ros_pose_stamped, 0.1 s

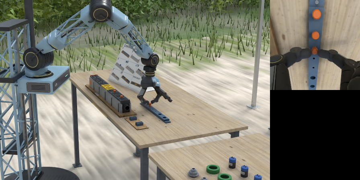R 698 151 39, 1 1 -100, 86 52 1, 13, tips 0 -20 158, 30 125 157, 0 16 160, -30 124 157. Base. Camera 989 -2410 925, -14 94 -30, 99 15 0
pose: {position: {x: 0.6979, y: 0.1512, z: 0.0389}, orientation: {x: 0.491, y: 0.871, z: 0.005, w: 0.002}}
gripper: {position: 0.0128}
thumb: {thumb_x: 0.0000, thumb_y: -0.0201, thumb_z: 0.1580}
index: {index_x: 0.0303, index_y: 0.1246, index_z: 0.1568}
middle: {middle_x: 0.0000, middle_y: 0.0161, middle_z: 0.1596}
ring: {ring_x: -0.0303, ring_y: 0.1240, ring_z: 0.1575}
base: {forward: 0.0000, left: 0.0000, turn_left: 0.000}

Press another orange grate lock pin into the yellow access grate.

pose: {position: {x: 0.6978, y: 0.1511, z: 0.0391}, orientation: {x: 0.491, y: 0.871, z: 0.005, w: 0.002}}
gripper: {position: 0.0058}
thumb: {thumb_x: 0.0000, thumb_y: -0.0160, thumb_z: 0.1580}
index: {index_x: 0.0303, index_y: 0.1241, index_z: 0.1575}
middle: {middle_x: 0.0000, middle_y: 0.0121, middle_z: 0.1606}
ring: {ring_x: -0.0303, ring_y: 0.1243, ring_z: 0.1572}
